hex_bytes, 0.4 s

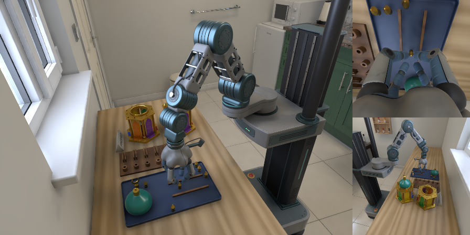R -36 659 616, 0 100 0, -44 0 -90, 24, tips 0 -22 157, 21 0 158, 0 22 158, -22 0 158. Base. Camera 730, -4 54 84, 100 7 0

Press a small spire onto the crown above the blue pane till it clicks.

7FE7FE841800800800D8B800800800800800800800800800800800800800800800
